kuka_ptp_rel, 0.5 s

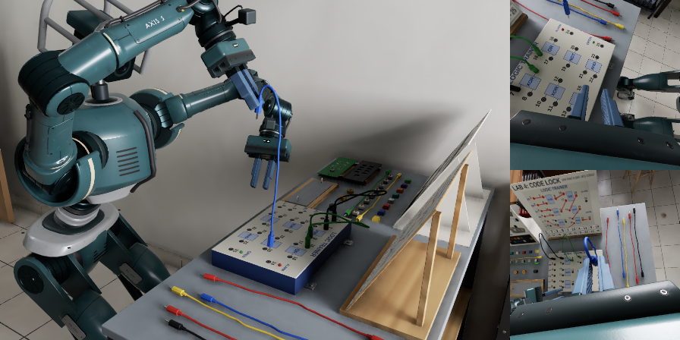R joints 143 32 -100 87 104 -94 59, 484 -161 403, 56 -7 -83, -12 -99 0, 11. L joints 110 45 -104 106 130 -55 -44, 433 52 144, -4 -64 -77, -100 8 -1, 22. Torso joints 267. Base. Camera 742 -1000 600, -27 89 -36, 96 30 0

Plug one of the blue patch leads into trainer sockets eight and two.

R: PTP_REL {A1 1.04, A2 -12.35, A3 3.01, A4 -1.91, A5 3.68, A6 0.24, A7 9.94}
R: GRIP(0.0)
L: PTP_REL {A1 -0.04, A2 0.01, A3 -0.03, A4 0.03, A5 -0.04, A6 0.06, A7 -0.01}
